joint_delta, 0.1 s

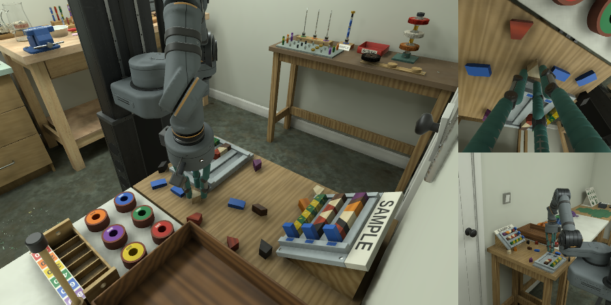R joints -32 80 43 93 -19 66 134, 424 -178 26, -15 14 -98, -33 -94 -9, 26. Torso joints 732. Base. Camera 829 -522 531, -52 61 -59, 76 64 -1

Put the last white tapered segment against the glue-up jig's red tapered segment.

R505495484500494519494495 B500500500
